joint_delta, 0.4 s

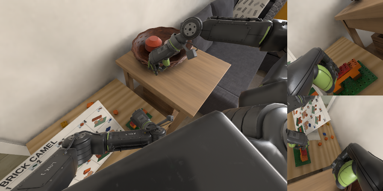R joints 110 75 -115 116 113 -52 -36, 398 -255 1020, 0 -1 -100, 38 92 -1, 0, tips 21 44 80, 17 46 124, 6 44 74, -10 41 66, -23 38 59. L joints 40 -9 -108 90 -10 -110 115, 316 -119 794, 33 2 -95, -92 -22 -32, 0, tips 21 -44 81, 17 -48 124, 6 -44 75, -10 -40 66, -22 -38 60. Torso joints 469. Base. Head -26 58. Camera 84 -35 1424, 48 -23 -85, -44 -90 0

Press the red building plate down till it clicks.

R498498500497502501497500t500500500i500501500m500500501r500500500l500500500 L450509523455442546482500t500500499i500500500m500500500r500500500l500500500 B500500500
